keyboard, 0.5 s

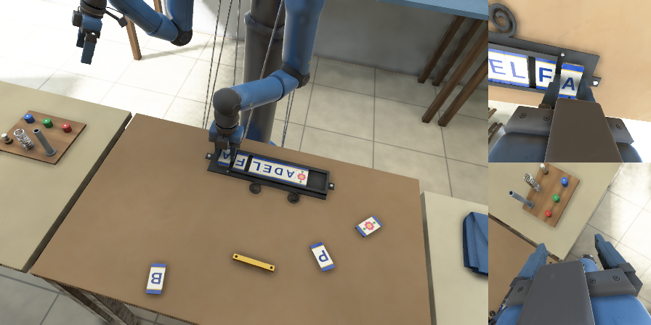R -469 628 890, -39 88 -27, -43 8 90, 94. L -11 809 640, 0 100 0, -97 0 25, 36. Base. Camera 843, 5 80 60, 100 -6 0

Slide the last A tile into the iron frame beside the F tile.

L> a1 f9 w1 e1 x10
